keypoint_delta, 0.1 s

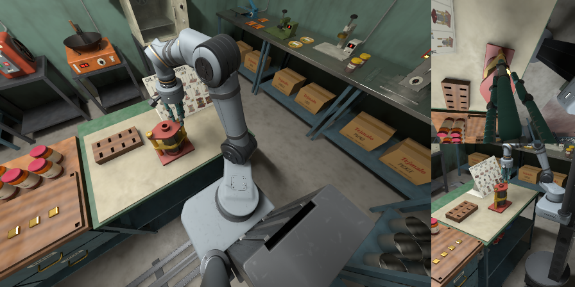R -178 523 490, -1 100 0, 100 1 0, 40. Base. Camera 747, 0 83 55, 100 0 0

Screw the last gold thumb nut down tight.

R501500501506501472494500525 B500500500
